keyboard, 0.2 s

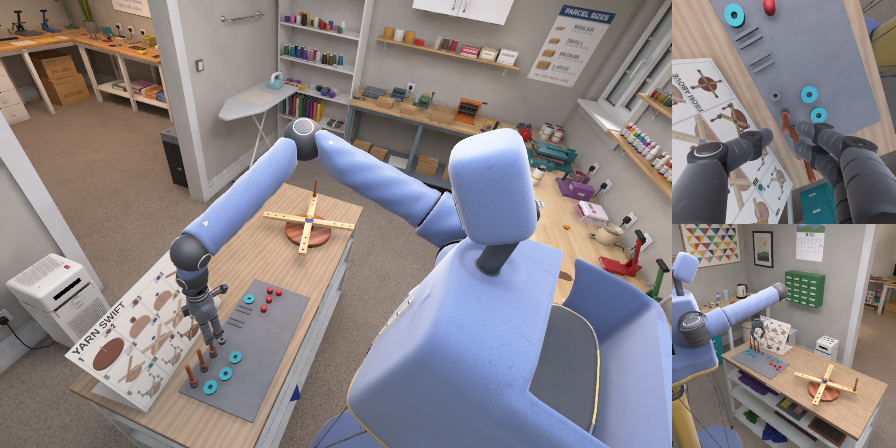R -287 921 510, 0 100 0, 67 0 -74, 27, tips 0 -26 177, 15 24 178, -15 24 178. Base. Camera 1093, 8 65 76, 99 -13 0

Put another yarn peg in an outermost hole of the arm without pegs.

> a1 f22 s1 q2
